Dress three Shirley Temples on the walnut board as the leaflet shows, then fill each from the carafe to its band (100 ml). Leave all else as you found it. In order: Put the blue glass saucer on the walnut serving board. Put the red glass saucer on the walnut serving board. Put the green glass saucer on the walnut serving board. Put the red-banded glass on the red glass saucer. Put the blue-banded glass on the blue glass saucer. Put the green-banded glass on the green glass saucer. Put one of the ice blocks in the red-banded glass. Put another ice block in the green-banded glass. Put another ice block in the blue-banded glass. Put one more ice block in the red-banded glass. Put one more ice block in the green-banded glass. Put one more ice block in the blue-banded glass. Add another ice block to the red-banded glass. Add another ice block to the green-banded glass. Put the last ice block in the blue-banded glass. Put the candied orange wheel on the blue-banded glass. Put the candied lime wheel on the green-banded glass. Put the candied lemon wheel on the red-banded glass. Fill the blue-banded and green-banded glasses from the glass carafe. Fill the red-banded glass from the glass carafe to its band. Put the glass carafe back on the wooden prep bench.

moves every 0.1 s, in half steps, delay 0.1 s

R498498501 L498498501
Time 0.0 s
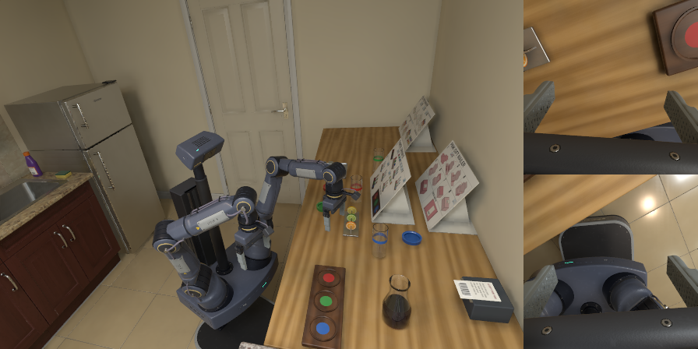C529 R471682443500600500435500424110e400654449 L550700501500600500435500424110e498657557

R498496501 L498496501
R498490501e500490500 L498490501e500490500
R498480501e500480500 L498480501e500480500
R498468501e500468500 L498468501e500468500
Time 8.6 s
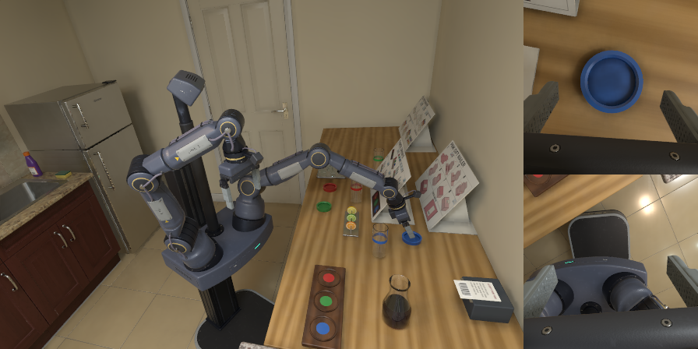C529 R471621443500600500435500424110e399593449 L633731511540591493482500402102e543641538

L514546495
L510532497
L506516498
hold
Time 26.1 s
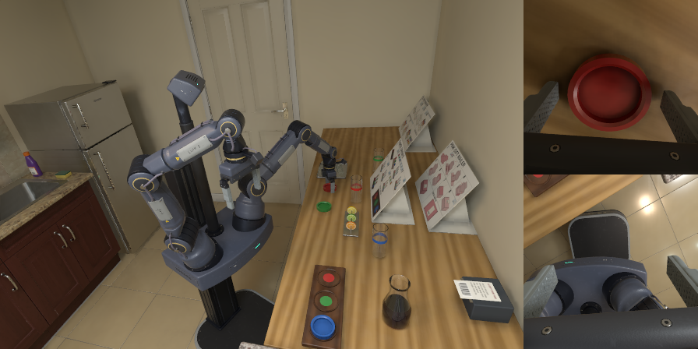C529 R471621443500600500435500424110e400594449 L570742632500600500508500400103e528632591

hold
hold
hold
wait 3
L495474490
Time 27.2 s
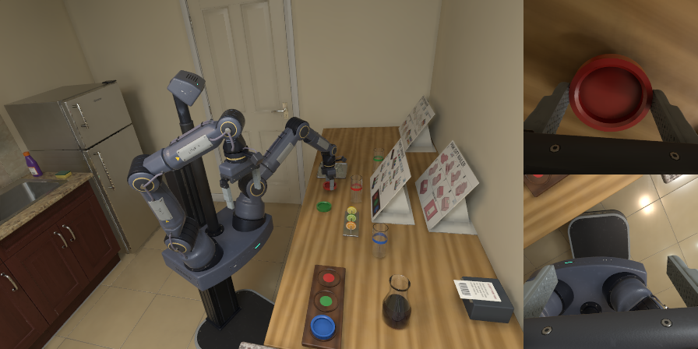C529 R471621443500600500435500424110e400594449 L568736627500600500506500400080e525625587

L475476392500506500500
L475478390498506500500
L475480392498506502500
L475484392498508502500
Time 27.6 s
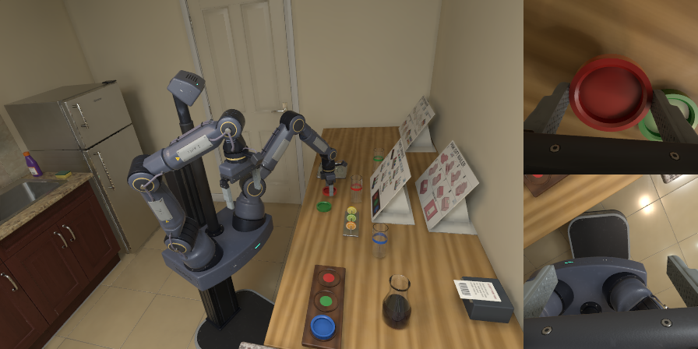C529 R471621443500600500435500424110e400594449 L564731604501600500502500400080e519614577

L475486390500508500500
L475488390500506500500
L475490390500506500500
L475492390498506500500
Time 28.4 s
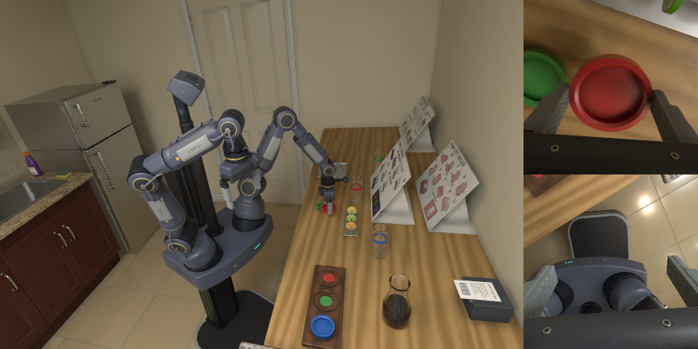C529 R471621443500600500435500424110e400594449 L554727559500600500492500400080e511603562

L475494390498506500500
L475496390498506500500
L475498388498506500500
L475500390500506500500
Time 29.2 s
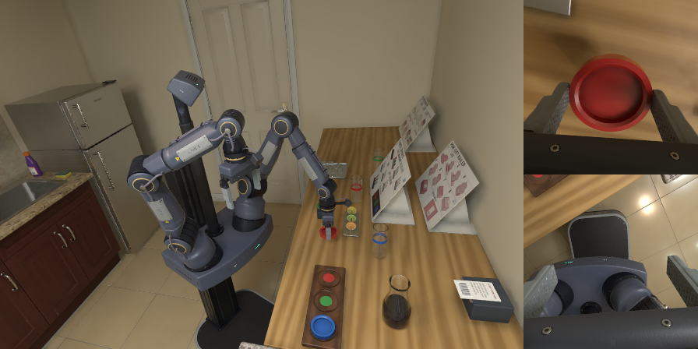C529 R471621443500600500435500424110e400594449 L545727514500600501483501401080e510603540

L477502392498506500500
L477504392500508500500
L475506390500508500500
L475506392498506500500
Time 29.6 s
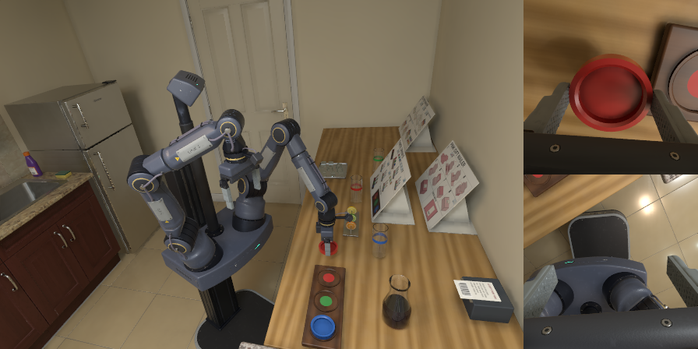C529 R471621443500600500435500424110e400594449 L540728491500600500478500402080e509606526

L476508396498506500500e499528440
L481508410498506500500
L486506431
L491502461
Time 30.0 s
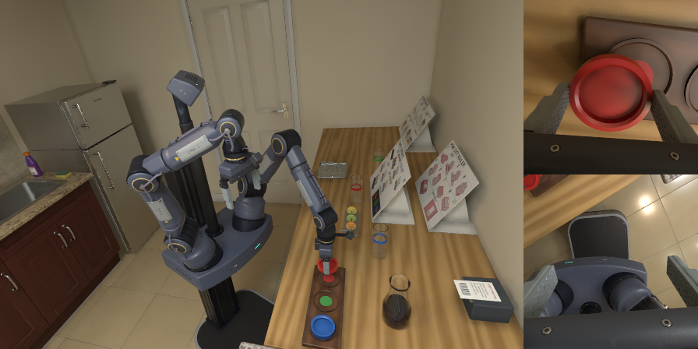C529 R471621443500600500435500424110e400593449 L535730470500600500474500404080e508612513

L495498486500502500500
hold
hold
hold
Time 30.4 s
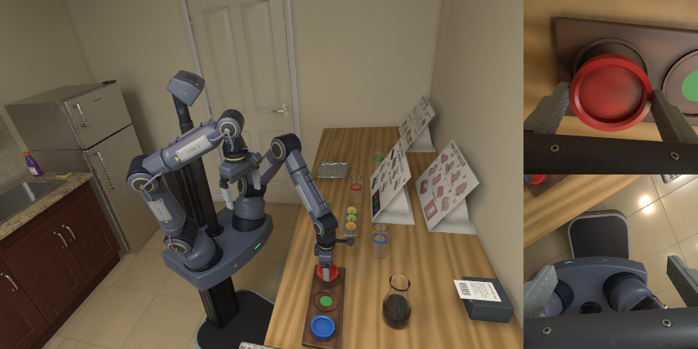C529 R471621443500600500435500424110e399593449 L534730464500600500472500404080e507613510

hold
L500500504
hold
hold
L500498502
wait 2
L502514500
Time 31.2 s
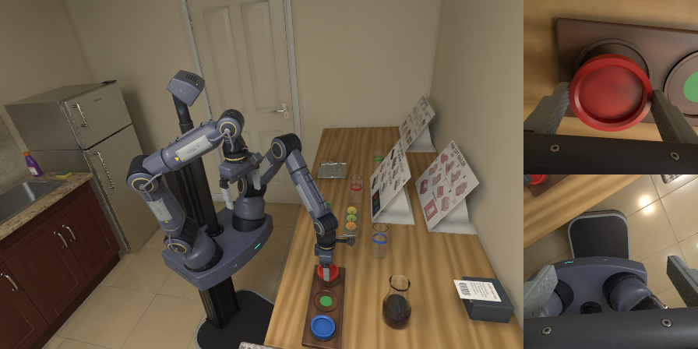C529 R471621443500600500435500424110e400593449 L534730465500600500473500404080e508613510

L502530498
L502536498
L500528500500500500517
L498516502
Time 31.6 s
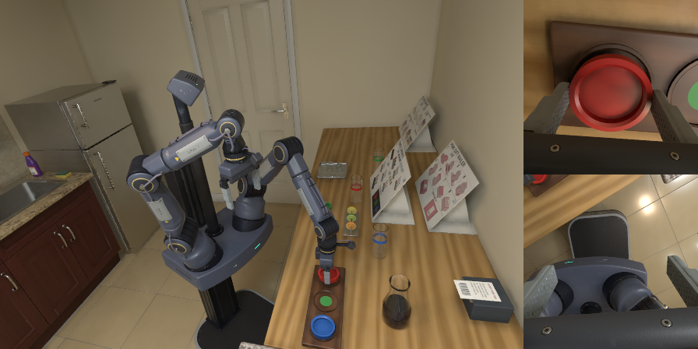C529 R471621443500600500435500424110e400593449 L535735464500600500473500404080e509616508

hold
hold
hold
hold
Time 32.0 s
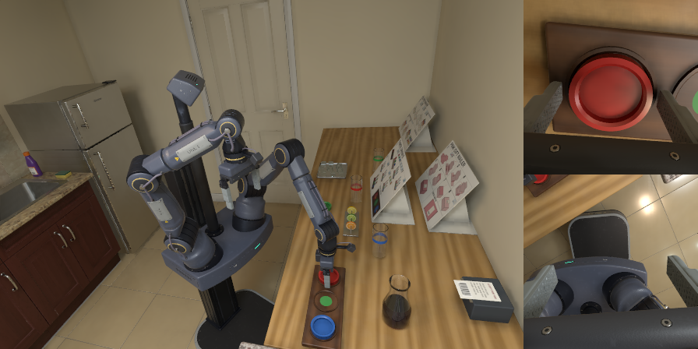C529 R471621443500600500435500424110e399593449 L535737464500600500473500404097e510618507

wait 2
L501474510498500500506
L504450526
L507448559500498500500
L511464591
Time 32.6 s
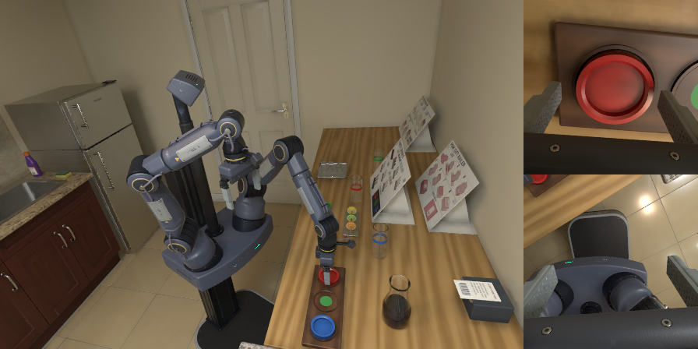C529 R471621442500600500435500424110e400593449 L535733466500600499472499404097e509614510

L515476608500498500500
L517478614500498500500
L515482612500498500500
L515486614502496500500
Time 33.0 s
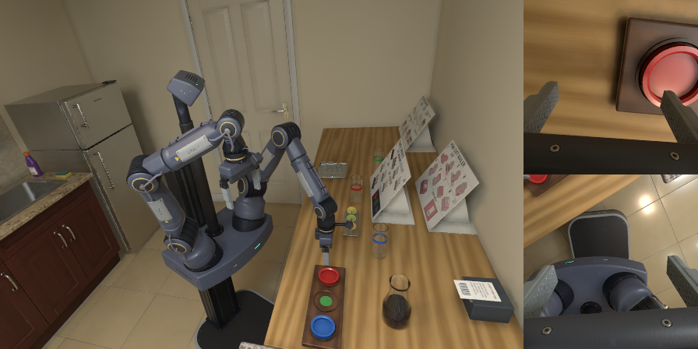C529 R471621443500600500435500424110e400593449 L538727486500600499474499403103e509606525

L515488612
L515488612
L515490614500498500500
L515492612
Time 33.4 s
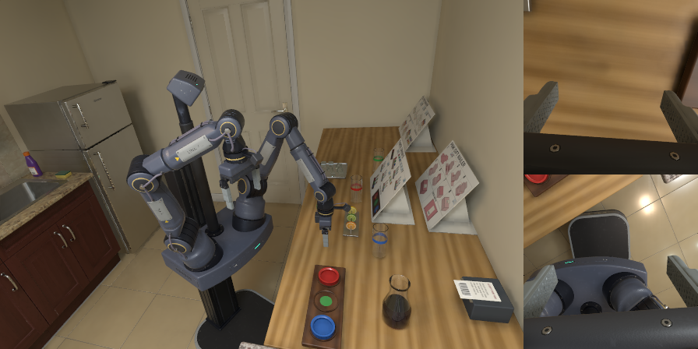C529 R471621443500600500435500424110e400593449 L542724509500600500476500403103e508602541

L515494612500496500500
L515496612
L515498612502498500500
L513500611502498500500
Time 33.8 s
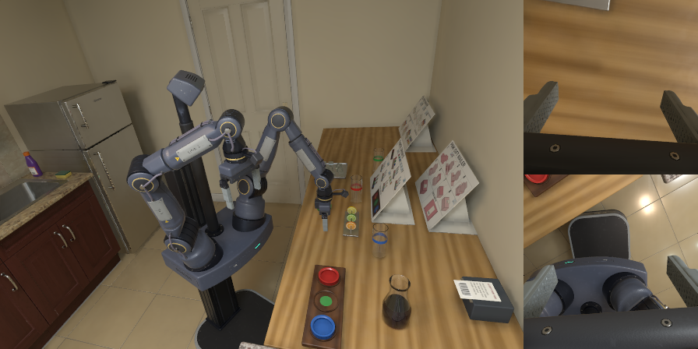C529 R471621443500600500435500424110e400593449 L546723532500600499477499403103e506600554

L515504612
L515506614500496498500
L515506612
L515508612502498500500
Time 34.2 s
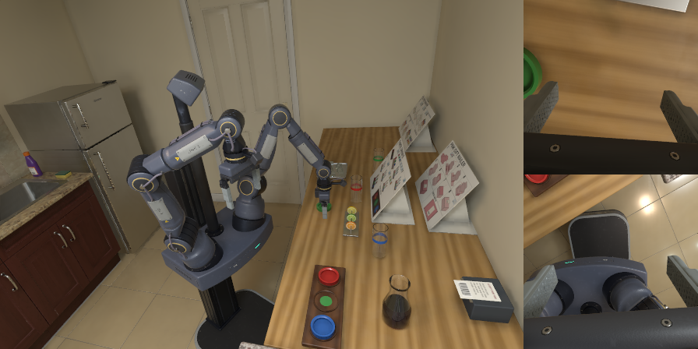C529 R471621443500600500435500424110e400593449 L549724555500600499479499402103e506600563

L515510612502498500500
L513510607
L510508595500498500500
L508508575502498500500
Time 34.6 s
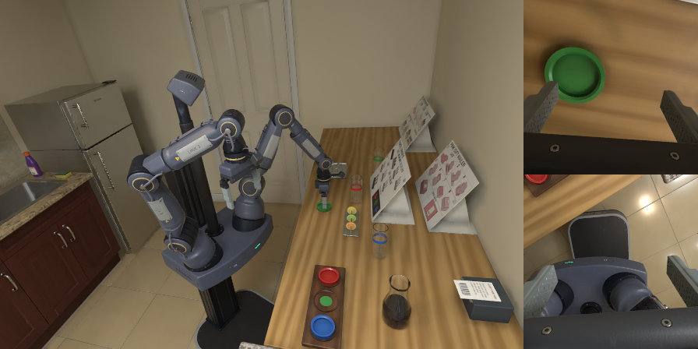C529 R471621443500600500435500424110e400593449 L553726578500600500481500402103e508603569

L505504543
hold
hold
hold
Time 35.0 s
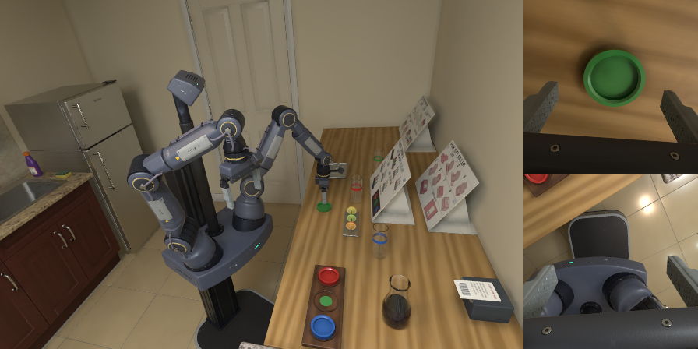C529 R471621443500600500435500424110e400593449 L554727588500600500481500402103e511605572

hold
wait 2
L496498498
hold
hold
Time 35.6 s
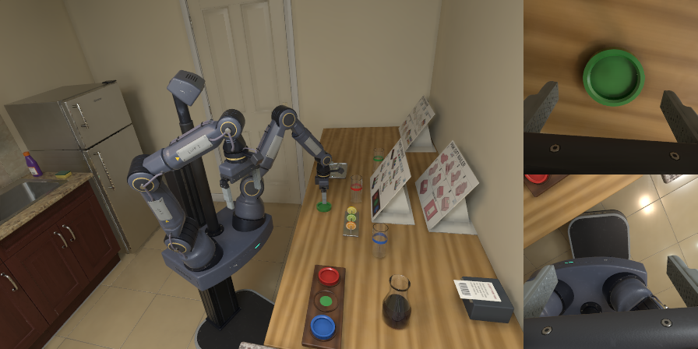C529 R471621443500600500435500424110e400593449 L554727587500600500481500402103e511605571

hold
L494520500
L490540497
L488554497
L492554499
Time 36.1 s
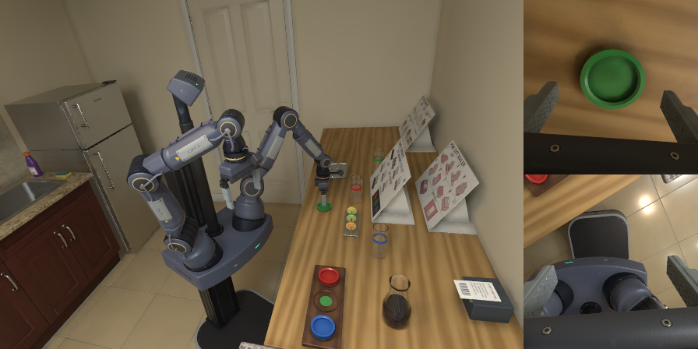C529 R471621443500600500435500424110e400593449 L553731587500600500481500402103e513607572

L494546500
L498532500
L498518500
hold
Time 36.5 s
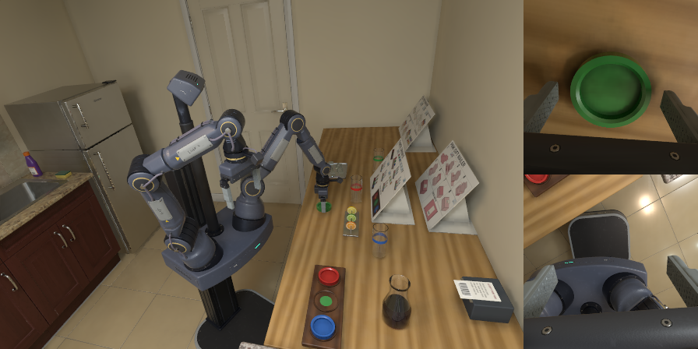C529 R471621443500600500435500424110e400593449 L552741587500600500481500402103e520613573

hold
L498496500500500500472
L498498500
L498498500
hold
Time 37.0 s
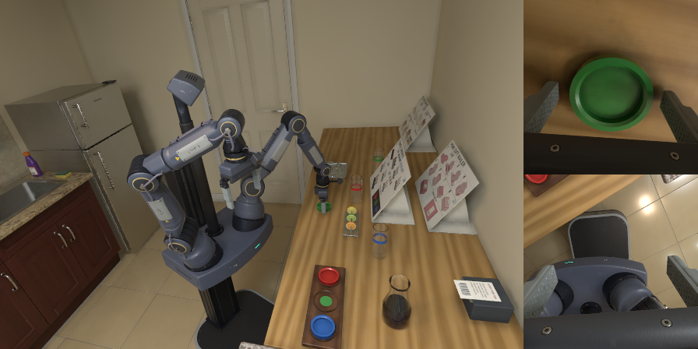C529 R471621443500600500435500424110e400593449 L553742587500600500482500402096e521613573

hold
hold
hold
hold
L495474490
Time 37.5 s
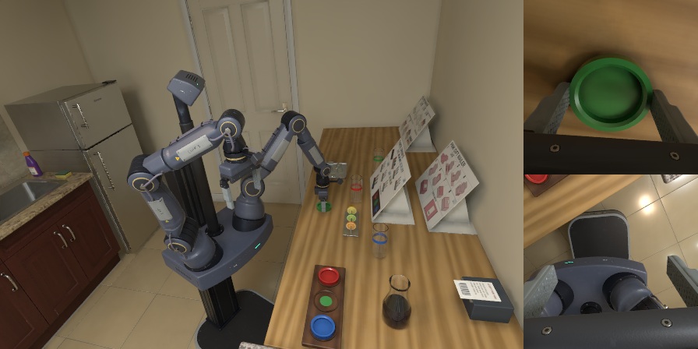C529 R471621443500600500435500424110e400593449 L553742587500600500482500402079e521613573

L492452473
L487450439
L484466406500502498500
L481476388
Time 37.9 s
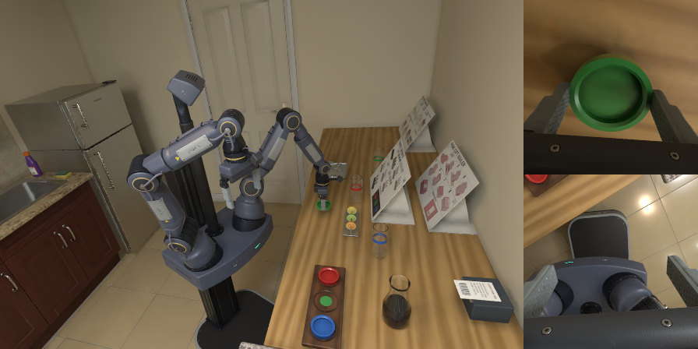C529 R471621443500600500435500424110e400593449 L551735578500600500481500402079e515608570

L479480388498502500500
L479482386
L479484388498502500500
L479486384500502500500
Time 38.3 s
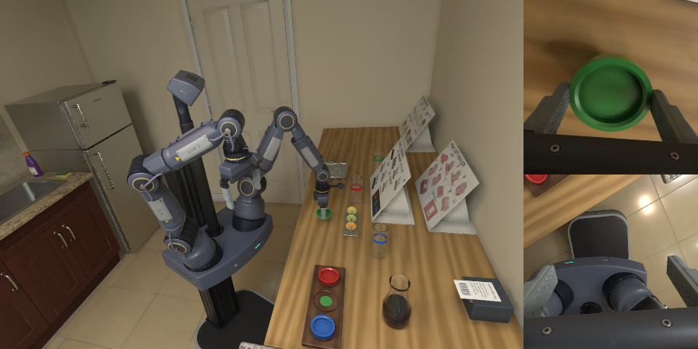C529 R471621443500600500435500424110e400593449 L547731555500600500480500402079e511603560

L479486388500502500500
L479486386
L479486386498502500500
L481488388498504500500
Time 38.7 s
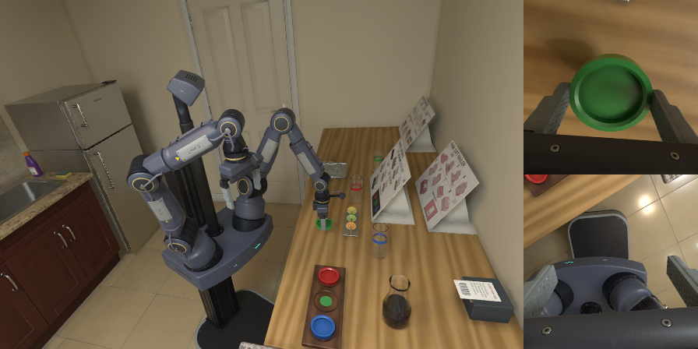C529 R471621443500600500435500424110e400593449 L543729532500600501479501402079e509601549

L479490388
L479492388
L479492386500502500500
L479494386
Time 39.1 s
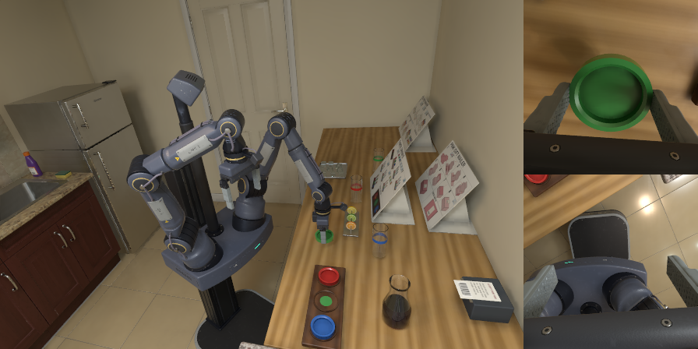C529 R471621443500600500435500424110e400593449 L539727509500600500477500403079e506602536

L479494386
L481494388498502500500
L481496388
L479496386498502500500
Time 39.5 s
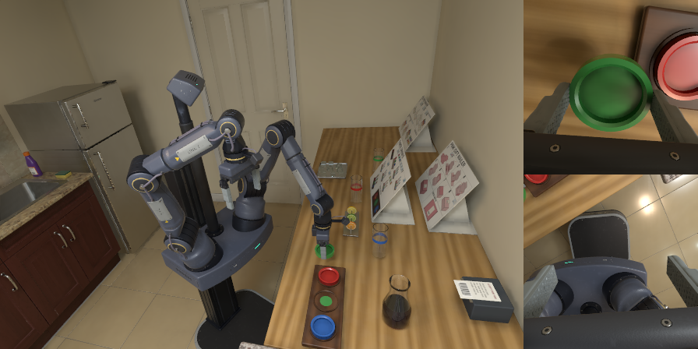C529 R471621443500600500435500424110e400593449 L535726485500600500476500403079e504604522

L479498388500504500500
L481498388
L481500386498502500500
L481502388498502500500
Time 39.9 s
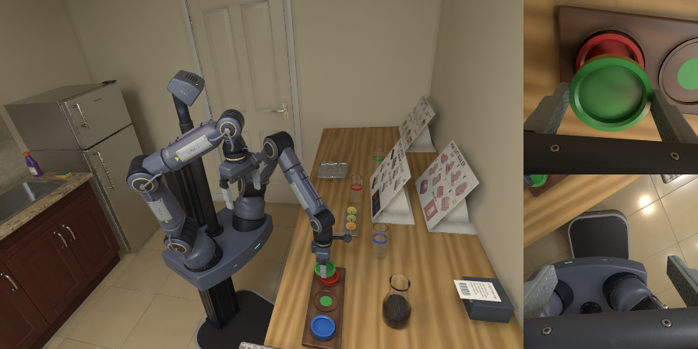C529 R471621443500600500435500424110e400593449 L531726461500600501474501403079e501610509

L480506394
L483516410
L488522431
L493518463498502500500
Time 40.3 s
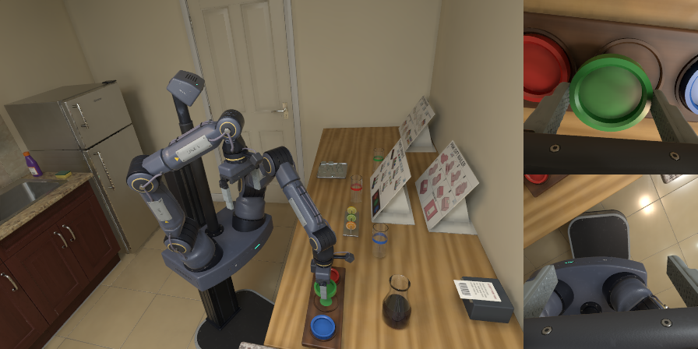C529 R471621442500600500435500424110e400593449 L527729441500600501473501404079e498619496

L497506488
hold
hold
hold
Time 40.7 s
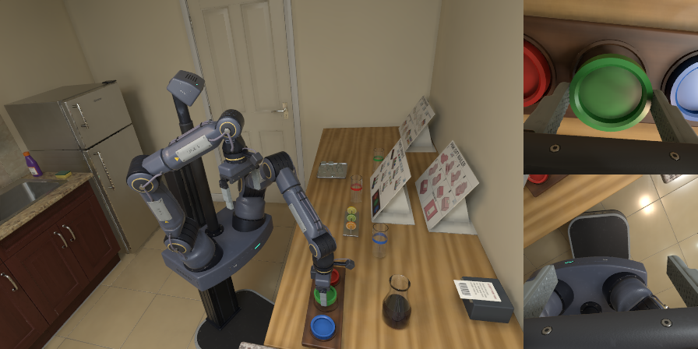C529 R471621443500600500435500424110e399593449 L527730438500600500472500404079e498623492

hold
L502498504
hold
L502498504
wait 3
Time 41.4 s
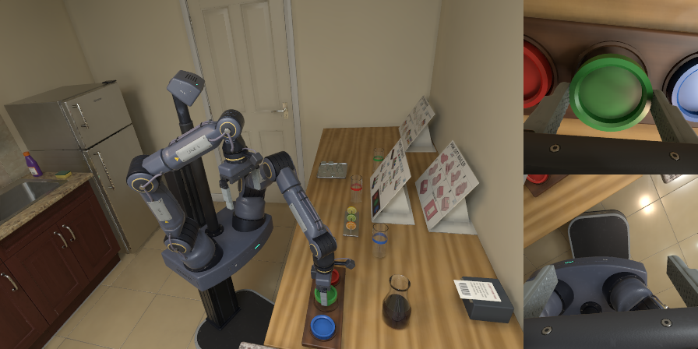C529 R471621443500600500435500424110e399593449 L527730438500600500472500404079e498623493

L498514500
L498532500
L500538502
L500528502500500500518
L500514502
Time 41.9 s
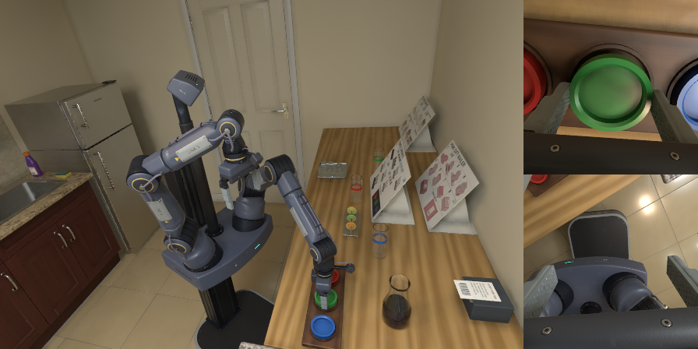C529 R471621442500600500435500424110e399593449 L527736438500600500472500404079e499626491

hold
L500498502
hold
hold
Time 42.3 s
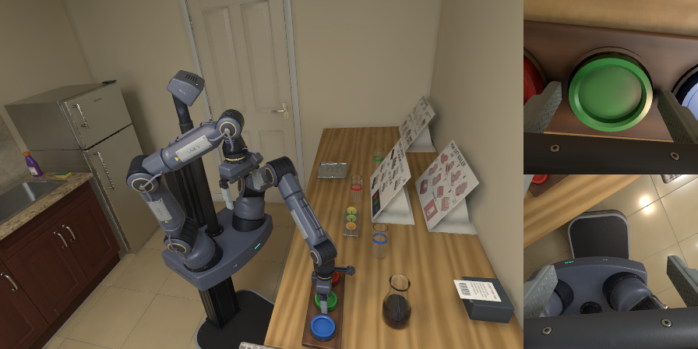C529 R471621443500600500435500424110e399593449 L527738438500600500472500404097e500627490

hold
hold
L503472512500500500493
L510446525
L524442556
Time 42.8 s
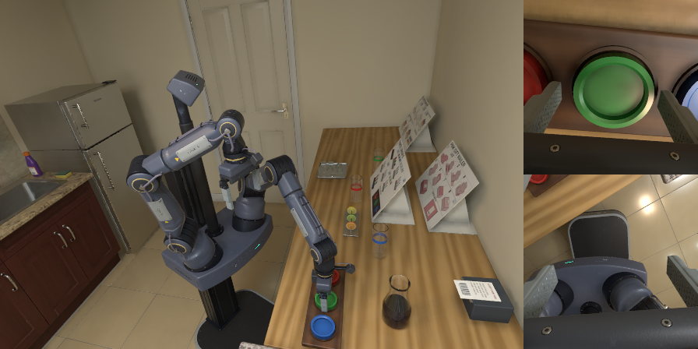C529 R471621442500600500435500424110e399593449 L528734439500600500472500404097e499626491

L535458585500498500500
L544466602
L546468602500498500500
L546466604
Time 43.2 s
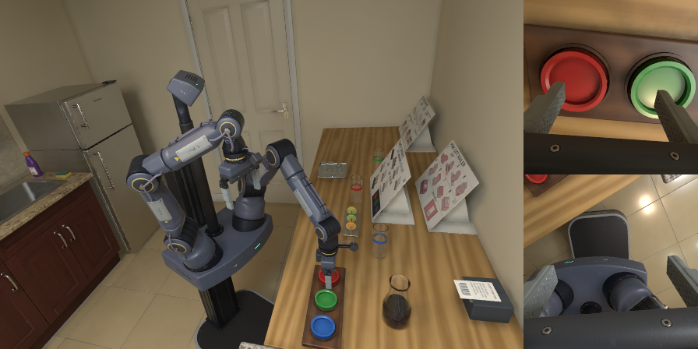C529 R471621443500600500435500424110e399593449 L535725456500600500473500404090e502615503

L544466602500498500500
L544466602
L546466604502498500500
L544468602502498500500
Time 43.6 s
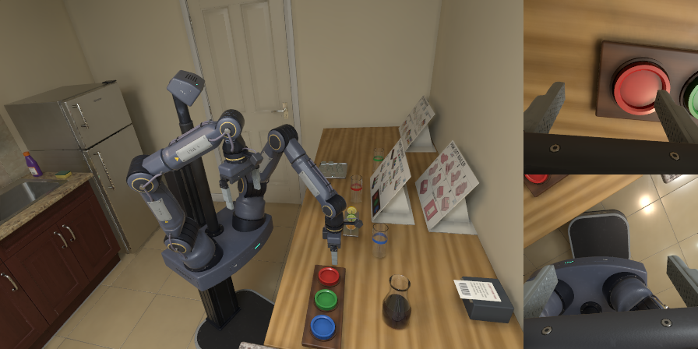C529 R471621443500600500435500424110e400593449 L545719477500600499474499403090e506607518

L546468604
L544470602500498500500
L544470604
L546472606502496500500
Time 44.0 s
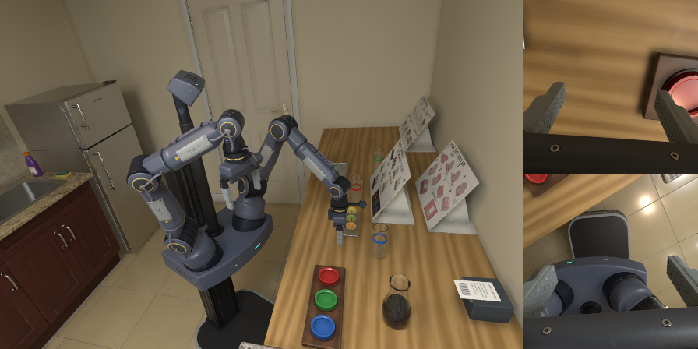C529 R471621443500600500435500424110e400593449 L555713497500600499476499403090e507603532

L546474604
L544474602
L544476604500498500500
L546478606
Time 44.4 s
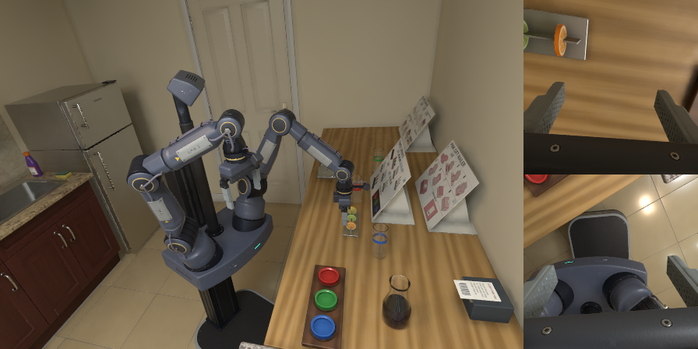C529 R471621443500600500435500424110e400593449 L564707519500600500477500403090e508601544

L546480604
L544480602
L546480604500498498500
L546480606
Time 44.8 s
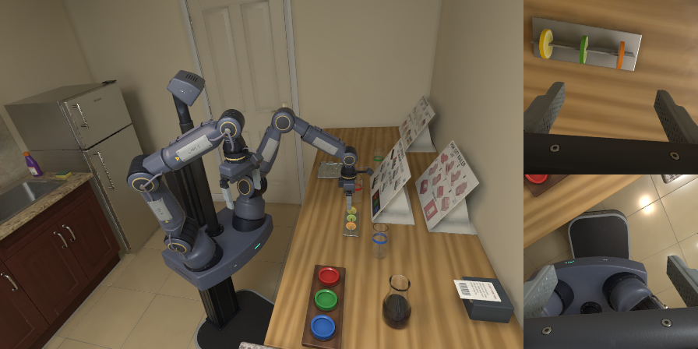C529 R471621443500600500435500424110e400593449 L574703540500600500478500403090e509602552

L546482606502498500500
L546482606502498500500
L544484602500498500500
L544484604
